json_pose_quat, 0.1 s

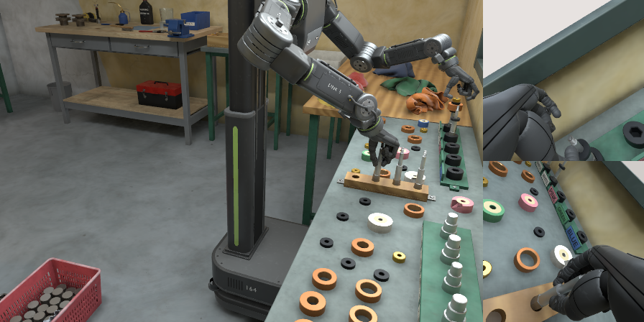R 403 -294 84, 0 0 -100, 77 64 0, 8, tips 13 29 104, 20 51 105, 5 49 105, -9 34 52, -18 33 47. L 609 142 159, 0 -24 -97, -100 0 0, 26, tips 13 -12 91, 13 -66 92, 5 -37 62, -9 -34 55, -18 -33 50. Base. Camera 442 -1351 563, -35 83 -43, 92 39 0
{"right": {"position": [0.403, -0.294, 0.084], "rotation": [0.000, -0.426, -0.905, 0.000], "gripper": 0.008, "thumb": [0.013, 0.029, 0.104], "index": [0.020, 0.051, 0.105], "middle": [0.005, 0.049, 0.105], "ring": [-0.009, 0.034, 0.052], "little": [-0.018, 0.033, 0.047]}, "left": {"position": [0.609, 0.142, 0.159], "rotation": [0.083, 0.702, -0.702, 0.086], "gripper": 0.026, "thumb": [0.013, -0.012, 0.091], "index": [0.013, -0.066, 0.092], "middle": [0.005, -0.037, 0.062], "ring": [-0.009, -0.034, 0.055], "little": [-0.018, -0.033, 0.050]}, "base": [0.000, 0.000, 0.000]}

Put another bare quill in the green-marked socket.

{"right": {"position": [0.403, -0.293, 0.103], "gripper": 0.000, "thumb": [0.015, 0.043, 0.100], "index": [0.018, 0.043, 0.103], "middle": [0.005, 0.042, 0.102], "ring": [-0.009, 0.034, 0.051], "little": [-0.018, 0.033, 0.045]}, "left": {"position": [0.587, 0.099, 0.149], "rotation": [0.084, 0.696, -0.708, 0.085], "gripper": 0.027, "little": [-0.017, -0.033, 0.049]}}
